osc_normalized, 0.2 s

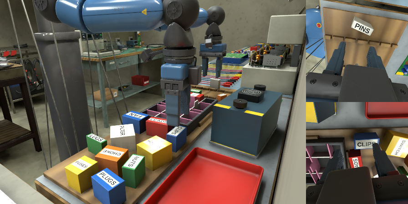R 501 -148 83, 0 1 -100, 12 -99 -1, 62. L 434 306 83, 1 0 -100, 100 -8 1, 46. Base. Camera 699 -567 281, -51 79 -34, 85 53 -3

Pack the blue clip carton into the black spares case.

[0.025, -0.115, -0.005, -0.005, 0.002, -0.162, -0.32, 0.000, 0.000, 0.000, 0.000, 0.000, 0.000, 0.02, 0.000, 0.000, 0.000]
